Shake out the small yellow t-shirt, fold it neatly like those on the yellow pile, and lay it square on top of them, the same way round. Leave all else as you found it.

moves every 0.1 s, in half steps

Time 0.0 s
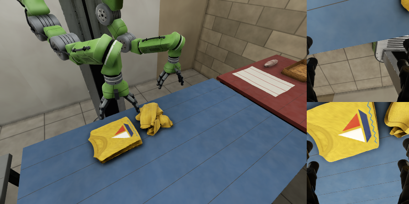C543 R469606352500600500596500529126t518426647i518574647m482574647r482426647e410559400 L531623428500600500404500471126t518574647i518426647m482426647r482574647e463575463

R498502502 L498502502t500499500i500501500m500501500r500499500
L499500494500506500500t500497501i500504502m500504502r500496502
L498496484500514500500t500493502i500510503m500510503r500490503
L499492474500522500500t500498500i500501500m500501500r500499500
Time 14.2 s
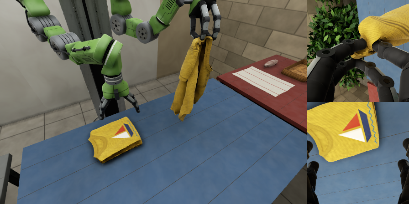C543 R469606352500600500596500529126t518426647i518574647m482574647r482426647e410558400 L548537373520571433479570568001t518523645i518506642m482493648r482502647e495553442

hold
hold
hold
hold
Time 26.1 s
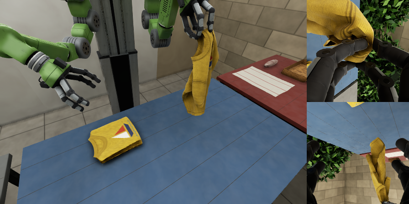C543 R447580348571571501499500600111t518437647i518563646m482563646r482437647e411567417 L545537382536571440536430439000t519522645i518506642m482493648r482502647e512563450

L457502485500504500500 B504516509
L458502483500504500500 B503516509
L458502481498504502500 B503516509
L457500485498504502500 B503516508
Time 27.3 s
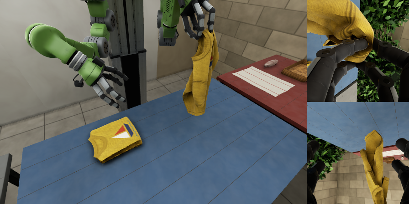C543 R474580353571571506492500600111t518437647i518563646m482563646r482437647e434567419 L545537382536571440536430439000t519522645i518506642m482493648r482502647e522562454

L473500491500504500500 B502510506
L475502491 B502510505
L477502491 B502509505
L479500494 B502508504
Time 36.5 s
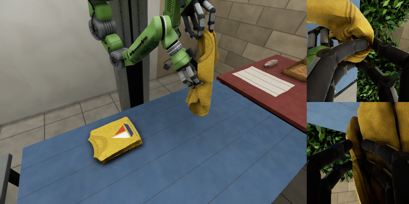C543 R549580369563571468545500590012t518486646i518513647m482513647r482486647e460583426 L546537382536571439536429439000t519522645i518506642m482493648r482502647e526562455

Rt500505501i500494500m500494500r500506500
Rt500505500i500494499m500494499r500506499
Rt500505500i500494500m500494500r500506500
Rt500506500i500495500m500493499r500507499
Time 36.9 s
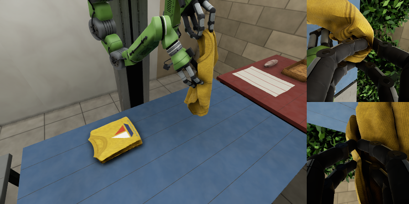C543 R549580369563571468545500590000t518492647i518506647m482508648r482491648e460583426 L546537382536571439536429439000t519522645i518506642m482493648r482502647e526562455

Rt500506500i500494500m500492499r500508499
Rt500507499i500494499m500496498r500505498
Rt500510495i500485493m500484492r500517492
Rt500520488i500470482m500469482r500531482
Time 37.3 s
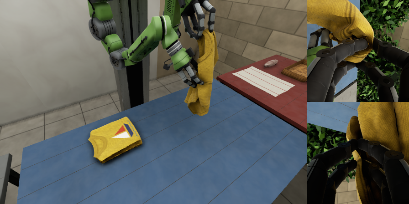C543 R549580369563571468545500590000t518495648i518506649m482508649r482492649e460583426 L546537382536571439536429439000t519522645i518506642m482493648r482502647e526562455

Rt500529480i500458469m500457469r500543469
Rt500531479i500456465m500453465r500546465
hold
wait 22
R492498499496498504500 L502500504
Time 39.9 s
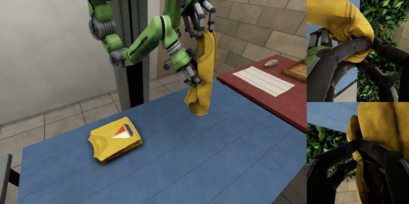C543 R549580369563571468545500590000t518496647i518505648m482508648r482492648e460583426 L546537382536571439536429439000t519522645i518506642m482493648r482502647e526562455

R486494498493496507500 L503500506
R482492498491494507500 L503500508
R480490496491492509500 L505500511
R478488496489492511500 L505500511e504498515
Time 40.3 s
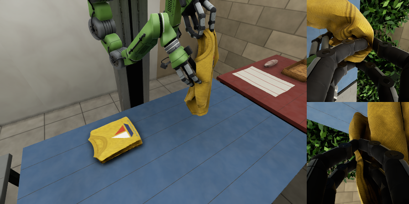C543 R545579368561572467540508591000t518496647i518505648m482508648r482492648e460583426 L547537384536571439536429439000t519522645i518506642m482493648r482502647e526562456

R478488497489492511500e500494496 L505500511e504494519
R476486497489490511500e505500494 L507500511e504496519
R476486495486490513500 L507502511
R476482495486490513500 L507502509
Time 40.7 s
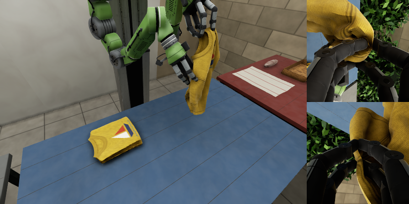C543 R540575367557574464533519592000t518496647i518505648m482508648r482492648e460581425 L548537386536571439536429439000t519522645i518506642m482493648r482502647e527561460

R474482497486490513500 L505504509
R472480497486490515500e500496500 L505504511e502498514
R474478497484488514500e500486498 L505502511
R474476497484488514500m500454465 L507504511
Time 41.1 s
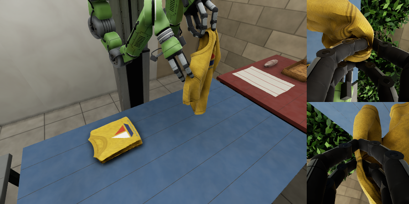C543 R534571366553575461523532592000t518496647i518505648m482508648r482492649e460579425 L549537387536571439536429439000t519522645i518506642m482493648r482502647e528561462

R474476499484488516500 L507506511
R474476499484488516500 L505508509
R474474499484488514500 L503506508
R474474499484488514500 L503508508
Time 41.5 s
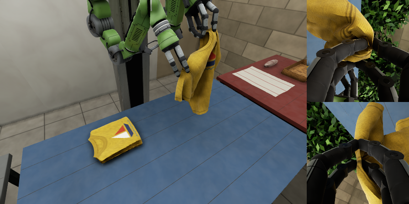C543 R529565365548576456510545589000t518496647i518505648m482508648r482492649e460576425 L551539389536571439536429439000t519522645i518506642m482493648r482502647e528562464

R474472499484488516500 L503508506
R476474501484488516500 L503508506
R478472501484488514500 L503510506
R478474501484488514500 L503510506
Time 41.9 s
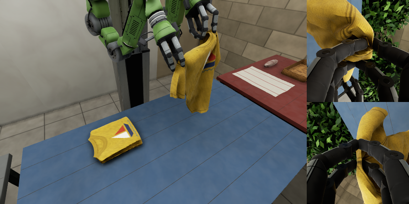C543 R523559365544576452496555583000t518496647i518505648m482508648r482492649e459572426 L552540390536571439536429439000t519522645i518506642m482493648r482502647e529563466

R478474501484488514500 L501508506
R480472502484490514500 L500508504
R481472504484490512500 L500510504
R483474504486490513500 L500510504
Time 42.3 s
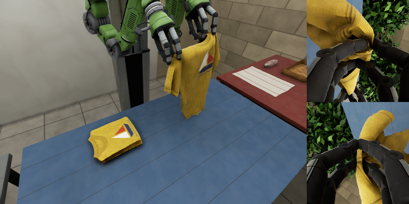C543 R519552365540574447484563576000t518496647i518505648m482508648r482492649e458568427 L552542391536571439536429439000t519522645i518506642m482493648r482502647e529565467

R483474504486490513500 L500510502
R485476504486490513500 L498510502
R485478504489492511500 L498510502
R487480505489492509500 L498508502
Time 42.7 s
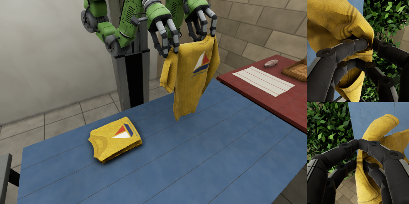C543 R515547366538573442472568568000t518496647i518505648m482508648r482492649e457565428 L552544391536571439536429439000t519522645i518506642m482493648r482502647e529566468

R489482505489492509500 L498508502
R491482505491494509500 L498508502
R491486505493494507500 L498508500
R496492504496496504500
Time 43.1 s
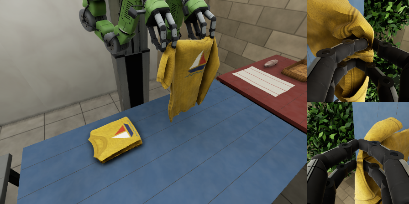C543 R514543367536571440465570561000t518496647i518505648m482508648r482492649e457563429 L552545391536571439536429439000t519522645i518506642m482493648r482502647e529567468

hold
L500502502
hold
hold
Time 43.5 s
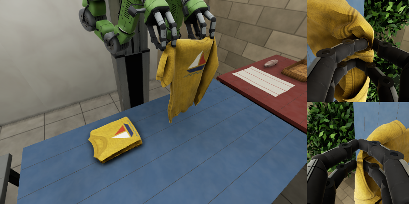C543 R513542366536571439464571561000t518496647i518505648m482508648r482492649e457562429 L552545391536571439536429439000t519522645i518506642m482493648r482502647e529567468

hold
hold
hold
hold
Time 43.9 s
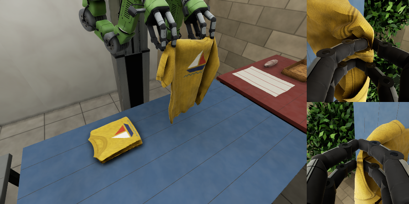C543 R513542366536571439464571561000t518496647i518505648m482508648r482492649e457563429 L552545391536571439536429439000t519522645i518506642m482493648r482502647e529567468

hold
hold
hold
hold
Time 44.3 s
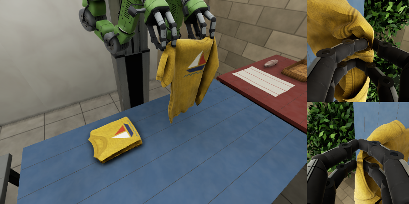C543 R513542366536571439464571561000t518496647i518505648m482508648r482492649e457563429 L552545391536571439536429439000t519522645i518506642m482493648r482502647e529567468

hold
hold
hold
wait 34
R492520513 L492520515e497508530
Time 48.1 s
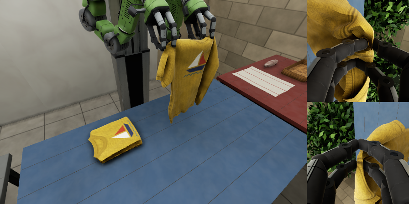C543 R513543367536571439464571561000t518496647i518505648m482508648r482492649e457563429 L552546391536571439536429439000t519522645i518506642m482493648r482502647e529567468

R490526519e487514511 L490526519e496514538
R510466483 L510466481
R533402443 L533402441
R528420447 L532418449
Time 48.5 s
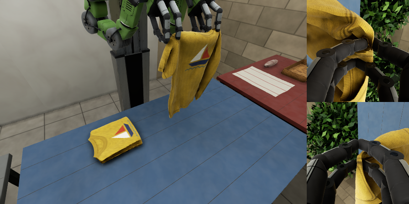C543 R515535363536571439464571561000t518496647i518505648m482508648r482492649e461557425 L553538387536571439536429439000t519522645i518506642m482493648r482502647e530560464

R508480483 L512480485
R477558540 L477560540
R454614581 L450614581
R472554547 L472554547
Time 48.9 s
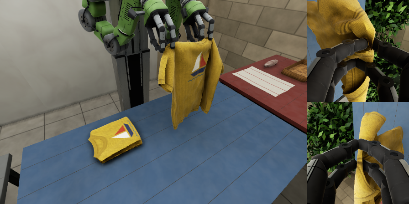C543 R512546370536571439464571561000t518496647i518505648m482508648r482492649e455564430 L550549394536571439536429439000t519522645i518506642m482493648r482502647e528568472

R520440468 L520440468
R543400426 L545400427
R528444447 L532446449
R498514502 L498514504
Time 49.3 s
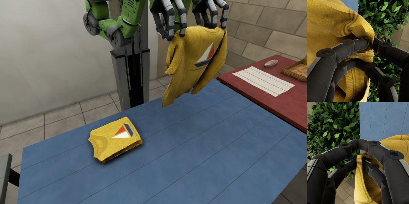C543 R518532359536571440464570562000t518496647i518505648m482508648r482492649e464553423 L556536383536572440537430439000t519522645i518506642m482493648r482502647e530556461

R464584564 L460584564
R452600583 L452600581
R488510517 L492510517
R537412440 L535412440
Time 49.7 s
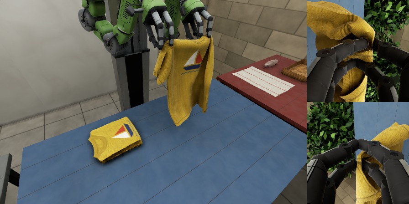C543 R513539368537570438465572560000t518496647i518505648m482508648r482492649e456564430 L551542392536570438536429440000t519522645i518506642m482493648r482502647e528567472

R543412426 L544414429e515422407
R518468464 L522470466
R483536528 L483536528
R455584579 L453584579
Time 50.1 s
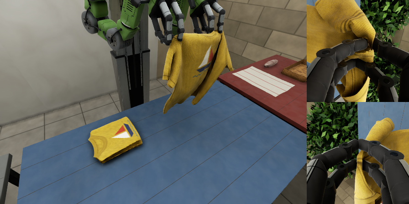C543 R515538363536571439464570561000t518496647i518505648m482508648r482492649e461556425 L553541388536571440537430439000t519522645i518506642m482493648r482502647e530560464

R452566581e453556543 L452564581e488546607
R470518549 L472518549
R492498517 L492498515
L500500498
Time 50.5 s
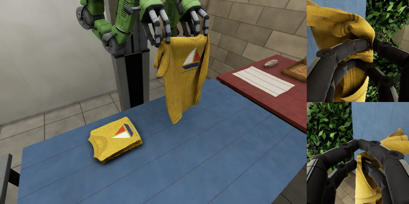C543 R509542373537570439464571560000t518496647i518505648m482508648r482492649e453564433 L548545398536570439536429440000t519522645i518506642m482493648r482502647e528565479

hold
hold
L497500506
R498500504
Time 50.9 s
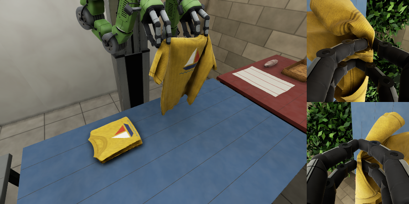C543 R509542373536571439464571561000t518496647i518505648m482508648r482492649e453564432 L548545398536571439536429439000t519522645i518506642m482493648r482502647e528565478

hold
R500500502 L502504500
hold
hold
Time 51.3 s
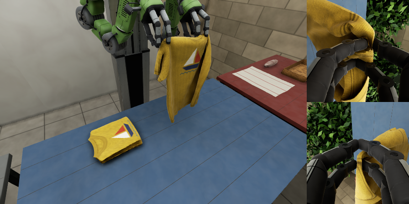C543 R510542373536571439464571561000t518496647i518505648m482508648r482492649e453564433 L548546398536571439536429439000t519522645i518506642m482493648r482502647e528565479

hold
hold
hold
hold
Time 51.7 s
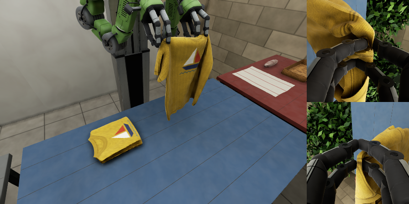C543 R509542373536571439464571561000t518496647i518505648m482508648r482492649e453564433 L548545398536571439536429439000t519522645i518506642m482493648r482502647e528565479

L500500502
hold
hold
hold
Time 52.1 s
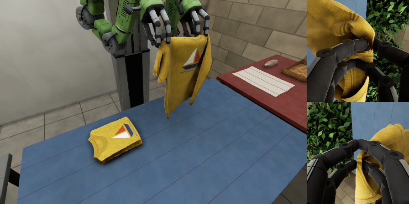C543 R509542373536571439464571561000t518496647i518505648m482508648r482492649e453564433 L548545398536571439536429439000t519522645i518506642m482493648r482502647e528565479

hold
hold
hold
hold
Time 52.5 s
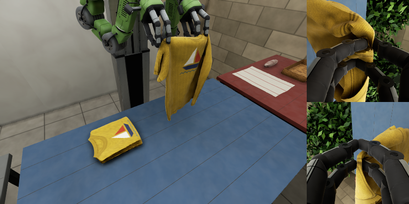C543 R509542373536571439464571561000t518496647i518505648m482508648r482492649e453564433 L548545398536571439536429439000t519522645i518506642m482493648r482502647e528565479

hold
hold
hold
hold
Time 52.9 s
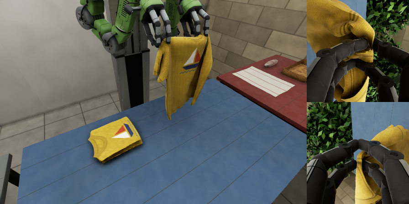C543 R509542373536571439464571561000t518496647i518505648m482508648r482492649e453564433 L548545398536571439536429439000t519522645i518506642m482493648r482502647e528565479

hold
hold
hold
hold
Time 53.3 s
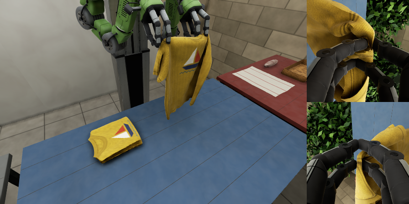C543 R509542373536571439464571561000t518496647i518505648m482508648r482492649e453564433 L548545398536571439536429439000t519522645i518506642m482493648r482502647e528565479

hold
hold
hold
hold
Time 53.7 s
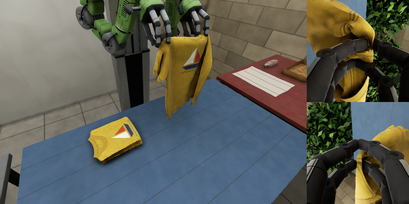C543 R509542373536571439464571561000t518496647i518505648m482508648r482492649e453564433 L548545398536571439536429439000t519522645i518506642m482493648r482502647e528565479

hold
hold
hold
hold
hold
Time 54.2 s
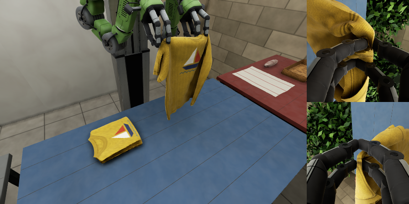C543 R509542373536571439464571561000t518496647i518505648m482508648r482492649e453564433 L548545398536571439536429439000t519522645i518506642m482493648r482502647e528565479

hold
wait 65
R487502509502500502500 L487502511502500500500
R476504517504500502500 L476504519504500502500
R469504525506500503500 L469504525506500503500
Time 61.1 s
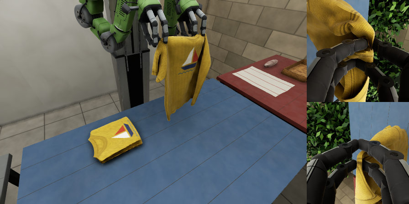C543 R506542376535572441463569562000t518496647i518505648m482508648r482492649e451563434 L545546400535572441537431438000t519522645i518506642m482493648r482502647e528564481

R469506527506500505500 L469504525506500503500
R469510525506500505500e465484522 L469508525507500505500e501494512
R471512523507500505500 L471512525507500505500
R471512523507500505500 L471512523507500505500
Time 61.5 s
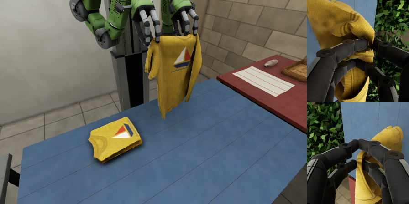C543 R500544381533576444461565565000t518496647i518505648m482508648r482492648e444561439 L538547406533576444539435435000t519522645i518506642m482493648r482502647e527562484

R471514525507500505500 L471514525507500505500
R471518527507500505500 L471518527507500505500
R471522527507500505500 L471520527508500503500
R471526527507500505500 L469526529508500503500e509498523
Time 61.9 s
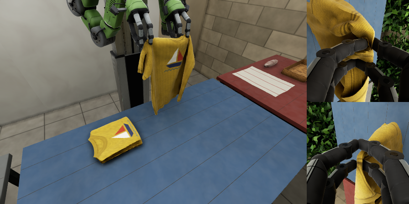C543 R493548387531580448459560569000t518496647i518505648m482508648r482492648e437560443 L532551412531580448541440431000t519522645i518506642m482493648r482502647e529559490

R471532527507500505500 L469532529507500505500e511504523
R473540523507500505500 L473538525507500505500
R478544518507500505500 L480542518507500505500
R487548509507500505500 L489546509509500505500
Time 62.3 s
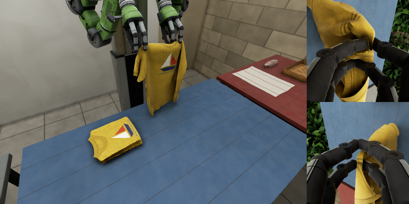C543 R488555391529583452458556571000t518496647i518505648m482508648r482492648e430563448 L527558416529583452543444429000t519522645i518506642m482493648r482502647e531561495

R496552498509500505500 L496552500509502505500
R503554490509500505500 L501554492507502505500
R505554489507500505500 L506552487506500505500
R508550485 L508550485506500505500
